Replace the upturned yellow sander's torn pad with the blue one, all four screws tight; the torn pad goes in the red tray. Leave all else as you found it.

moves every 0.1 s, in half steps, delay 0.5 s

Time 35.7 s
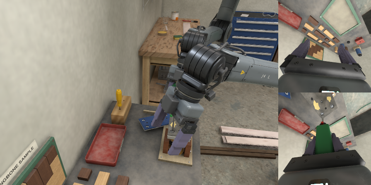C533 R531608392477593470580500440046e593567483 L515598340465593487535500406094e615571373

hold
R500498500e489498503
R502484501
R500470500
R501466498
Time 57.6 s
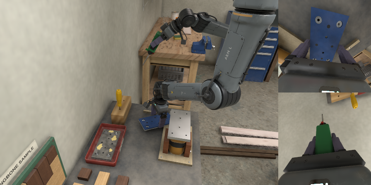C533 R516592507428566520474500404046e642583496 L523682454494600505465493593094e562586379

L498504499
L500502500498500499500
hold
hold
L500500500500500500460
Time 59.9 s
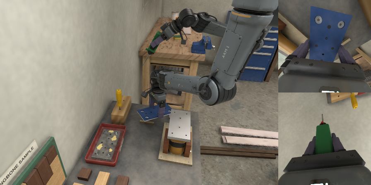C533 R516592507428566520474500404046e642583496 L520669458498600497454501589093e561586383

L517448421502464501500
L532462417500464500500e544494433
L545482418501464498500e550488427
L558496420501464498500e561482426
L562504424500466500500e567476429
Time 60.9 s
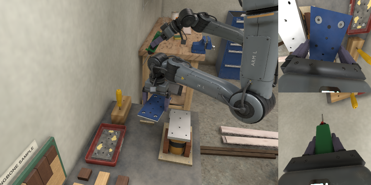C533 R516592507428566520474500404046e642583495 L521639424500600500407500536093e585583356

hold
hold
hold
L500500500
hold
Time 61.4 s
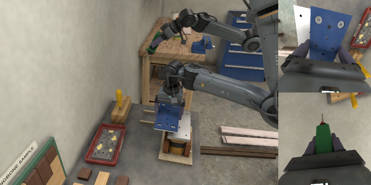C533 R516592507428566520474500404046e642583496 L530640413500600500402500521093e594578349

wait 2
L518500496
L538500493
L549500489501500498500
L549500489
L539506494
L526512493
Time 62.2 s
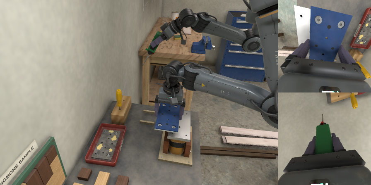C533 R516592507428566520474500404046e642583496 L532641413500600500402500521093e594578348

L513518498
L504522500
L500518500
L497512501
L500512500
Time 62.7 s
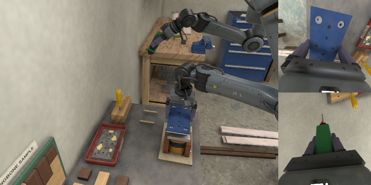C533 R516592507428566520474500404046e642583496 L543642410500600500402500521093e597573340

L500510500
L500506500
hold
hold
hold
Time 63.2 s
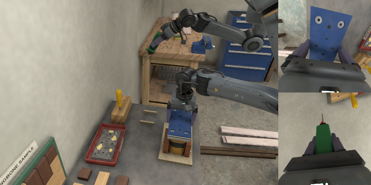C533 R516592507428566520474500404046e642583496 L544647410500600500402500521093e599573342

L500504500500500500510
hold
hold
hold
hold
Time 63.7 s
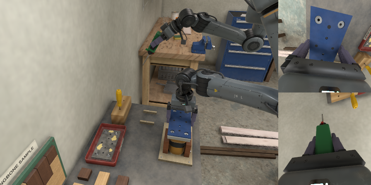C533 R516592507428566520474500404046e642583496 L543647410500600500402500521093e598573341

hold
hold
L500496500
L500494500
L500490500
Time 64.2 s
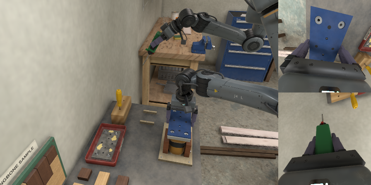C533 R516592507428566520474500404046e642583496 L543648410500600500402500521094e598573341

L500484500
L500474500
L495470502500500500460
L466476509500500500460
L433486519500498500460
L411494528
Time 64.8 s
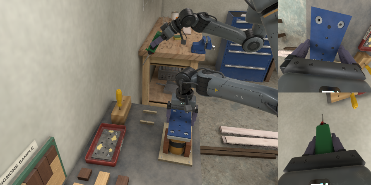C533 R516592507428566520474500404046e642583496 L544645410500600500402500521094e597573340

L402502528500498500460
L400518527500498500460
L405536527500498500465
L410548525
L413552524499498502500
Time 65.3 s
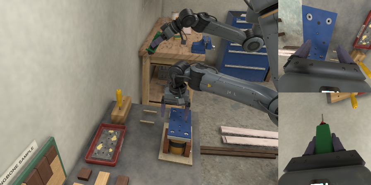C533 R516592507428566520474500404046e642583496 L534640413500600500402500520079e595576345

L411554523
L411554523501498503500
L413554524502496501500
L415556525
L413554524499498502500
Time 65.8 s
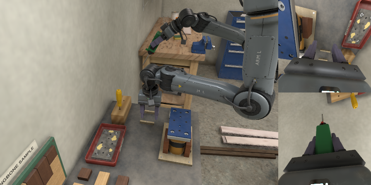C533 R516592507428566520474500404046e642583496 L506650420501600500402501518037e580586370

L415554521499498502500e410482555
L427550518
L444544516
L467540507
L488536501
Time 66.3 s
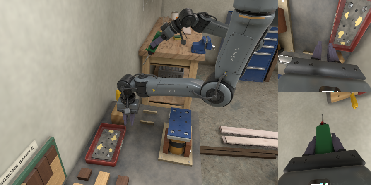C533 R516592507428566520474500404046e642583496 L484664427501600500401501516022e563586384

L500522500
L502508501
hold
hold
hold
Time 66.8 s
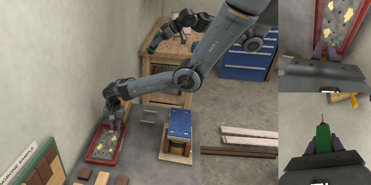C533 R516592507428566520474500404046e642583496 L469678430500600500401500515022e540579396

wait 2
L500514500500498500500
L500526500
L500524500
L500516500
L498508499
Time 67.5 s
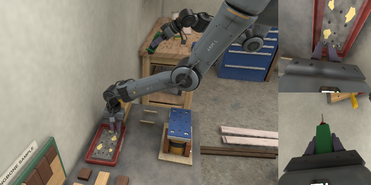C533 R516592507428566520474500404046e642583496 L469679430500600500401500515022e540579396

L498504499
hold
L500500500500500500478
hold
hold
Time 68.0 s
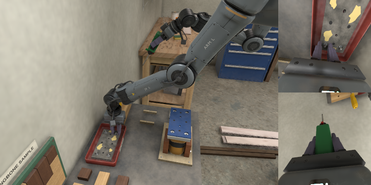C533 R516592507428566520474500404046e642583496 L469684430500600500401500514022e536577398

hold
hold
hold
hold
hold
hold
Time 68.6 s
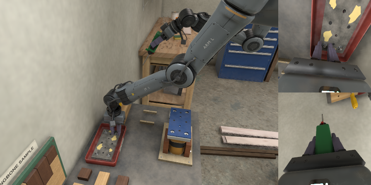C533 R516592507428566520474500404046e642583496 L469684430500600500401500514015e536577398

hold
L500486500
L500470500
L504458500
L511446501
L531434501
L556426498
L571424494
